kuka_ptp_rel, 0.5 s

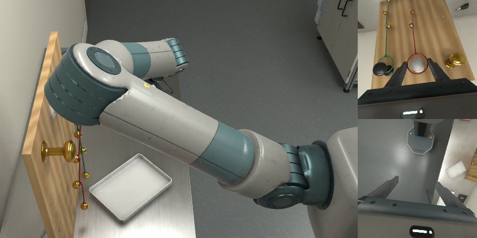R joints 121 11 -67 90 -56 115 -86, 443 10 661, 0 0 -100, 0 100 0, 128. L joints 9 127 -16 138 -110 97 -47, 330 657 483, 0 82 -57, -100 0 -1, 72. Torso joints 816. Camera -453 507 1221, 71 -8 -70, -7 -100 5

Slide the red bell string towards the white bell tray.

R: PTP_REL {A1 -0.04, A2 -0.01, A3 -0.02, A4 0.06, A5 -0.03, A6 -0.05, A7 0.03}
L: PTP_REL {A1 -18.19, A2 6.61, A3 19.65, A4 -1.64, A5 15.16, A6 1.79, A7 13.74}
L: GRIP(66.3)
